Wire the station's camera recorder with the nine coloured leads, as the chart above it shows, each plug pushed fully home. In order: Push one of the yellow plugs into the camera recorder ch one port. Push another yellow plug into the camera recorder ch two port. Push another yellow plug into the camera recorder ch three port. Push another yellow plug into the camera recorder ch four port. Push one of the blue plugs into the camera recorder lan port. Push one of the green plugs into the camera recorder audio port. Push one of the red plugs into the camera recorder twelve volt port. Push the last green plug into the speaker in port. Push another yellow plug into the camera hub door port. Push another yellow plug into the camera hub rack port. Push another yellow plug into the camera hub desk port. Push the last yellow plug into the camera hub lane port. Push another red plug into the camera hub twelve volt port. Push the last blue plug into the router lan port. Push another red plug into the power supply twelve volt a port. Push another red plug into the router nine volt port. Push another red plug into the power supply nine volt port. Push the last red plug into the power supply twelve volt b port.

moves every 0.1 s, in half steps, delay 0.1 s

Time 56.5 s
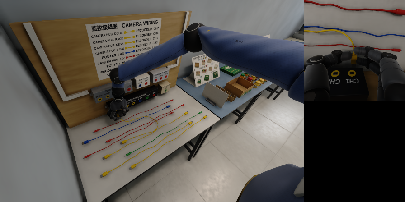C542 R452689413490600501417493444006t500483659i515507660m485515660e554546409

Rt500515491i500488493m500488494
hold
hold
hold
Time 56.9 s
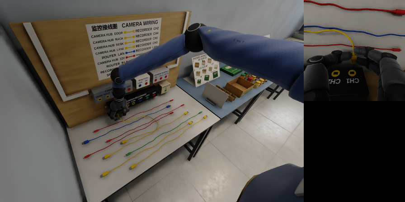C542 R453689413489599501418492444006t500483659i515507660m485516661e555546410

R500498500
hold
hold
hold
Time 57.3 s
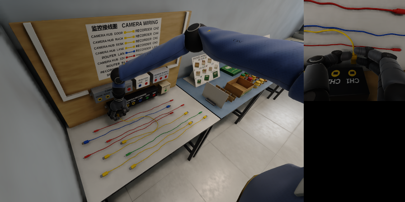C542 R453689414489599501417492444006t500483659i515507660m485516661e555546410

hold
R497496501
R497496507
R496498509
R497498507500498500500
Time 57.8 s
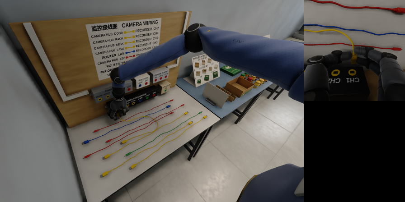C542 R452689415489599501417492444006t500483659i515507660m485516661e555546410

R495496506
R494496508
R495496506
R497498507497500501500
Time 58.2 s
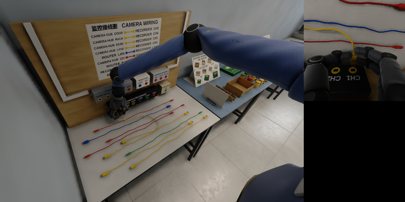C542 R451689417489599501418492443006t500483659i515507660m485516661e554547409

R497496507
R496498509
R493496505
R493496505
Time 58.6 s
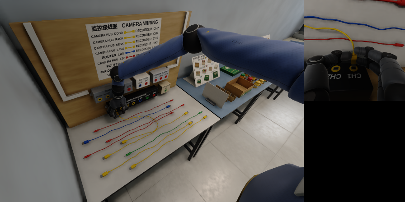C542 R450689419489599500418491444006t500483659i515507660m485516661e553547409

R493496505
R494498508
R494498508
R494496508t500516490i500487492m500486493
